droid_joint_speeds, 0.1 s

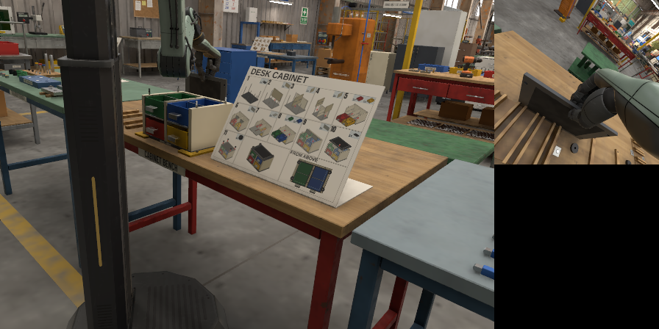R joints -81 13 106 -25 -91 39, 241 525 1020, 0 0 -100, 82 58 0, 2, tips 21 43 148, 32 65 150, 12 65 149, -13 50 71. Torso joints 793. Base. Camera 68 -1109 1233, 21 92 -34, 98 -20 6

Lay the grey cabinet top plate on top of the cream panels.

[0.00, 0.10, 0.21, 0.00, -0.28, -0.13, 1.00, 0.000, 0.000, 0.000, 0.000, 0.000, 0.000, 0.000, 0.000, 0.000, 0.000, 0.000, 0.000, 0.000, 0.000, 0.000, 0.00]
